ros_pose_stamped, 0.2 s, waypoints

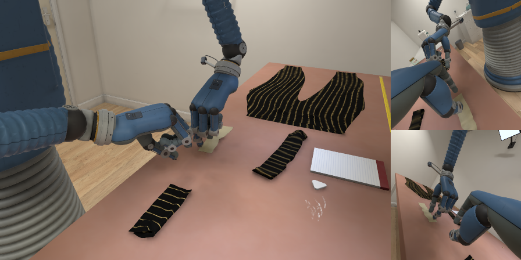R 573 211 89, 35 47 -81, 58 57 58, 11, tips 27 49 198, 29 101 200, 11 70 120, -18 64 107. L 579 374 47, 0 -2 -100, 5 100 -2, 20, tips 27 -43 198, 29 -106 199, 10 -70 120, -18 -65 107. Camera 952 -403 521, -42 78 -46, 88 47 0
right_pose: {position: {x: 0.5731, y: 0.2108, z: 0.0885}, orientation: {x: 0.355, y: 0.884, z: 0.296, w: 0.078}}
right_gripper: {position: 0.0108}
right_thumb: {thumb_x: 0.0268, thumb_y: 0.0487, thumb_z: 0.1981}
right_index: {index_x: 0.0287, index_y: 0.1006, index_z: 0.1995}
right_middle: {middle_x: 0.0108, middle_y: 0.0703, middle_z: 0.1195}
right_ring: {ring_x: -0.0184, ring_y: 0.0644, ring_z: 0.1068}
left_pose: {position: {x: 0.5789, y: 0.3740, z: 0.0471}, orientation: {x: 0.023, y: 1.000, z: -0.009, w: 0.001}}
left_gripper: {position: 0.0196}
left_thumb: {thumb_x: 0.0267, thumb_y: -0.0426, thumb_z: 0.1977}
left_index: {index_x: 0.0291, index_y: -0.1063, index_z: 0.1994}
left_middle: {middle_x: 0.0098, middle_y: -0.0698, middle_z: 0.1200}
left_ring: {ring_x: -0.0183, ring_y: -0.0647, ring_z: 0.1066}

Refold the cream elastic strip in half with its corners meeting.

right_pose: {position: {x: 0.5730, y: 0.2109, z: 0.0884}, orientation: {x: 0.355, y: 0.882, z: 0.301, w: 0.072}}
right_gripper: {position: 0.0113}
right_thumb: {thumb_x: 0.0267, thumb_y: 0.0489, thumb_z: 0.1981}
right_index: {index_x: 0.0285, index_y: 0.1010, index_z: 0.1995}
right_middle: {middle_x: 0.0107, middle_y: 0.0699, middle_z: 0.1191}
right_ring: {ring_x: -0.0184, ring_y: 0.0643, ring_z: 0.1065}
left_pose: {position: {x: 0.5905, y: 0.3928, z: 0.0228}, orientation: {x: -0.021, y: 1.000, z: -0.004, w: 0.000}}
left_gripper: {position: 0.0199}
left_thumb: {thumb_x: 0.0266, thumb_y: -0.0426, thumb_z: 0.1976}
left_index: {index_x: 0.0288, index_y: -0.1065, index_z: 0.1994}
left_middle: {middle_x: 0.0102, middle_y: -0.0696, middle_z: 0.1199}
left_ring: {ring_x: -0.0183, ring_y: -0.0646, ring_z: 0.1061}
